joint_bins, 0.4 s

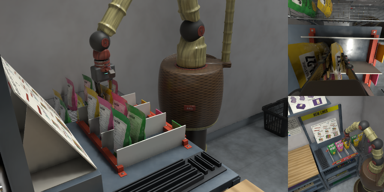R joints 40 17 34 89 0 41 95, 465 -364 96, -1 1 -100, -70 71 1, 28. Torso joints 259. Base. Camera 1493 -22 600, -90 -15 -40, -15 99 -3

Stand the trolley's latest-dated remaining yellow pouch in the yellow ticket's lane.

128 129 128 128 128 127 128 82 128 128 128 128
